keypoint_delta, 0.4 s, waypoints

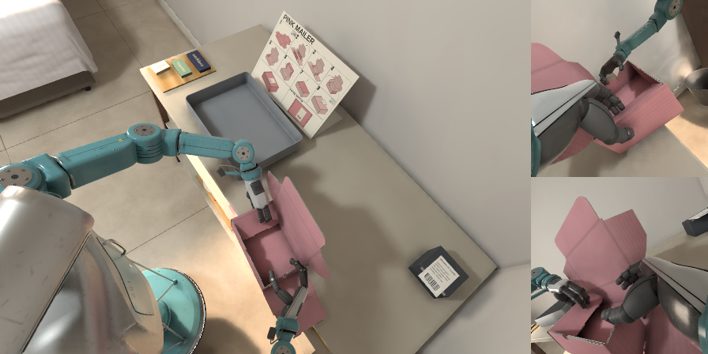R 132 886 142, -43 17 89, 88 -14 46, 55, tips 17 12 125, 21 82 126, 4 82 125. L 57 904 323, 11 97 -21, -47 23 85, 39, tips 15 -21 124, 21 -74 125, 4 -75 125. Base. Camera 1767, 8 89 45, 100 -9 0

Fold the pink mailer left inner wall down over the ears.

R500506500496500499504498503t491498499i501501500m499500500 L514527479472493550479519540t500501500i500500500m500502500 B500500500
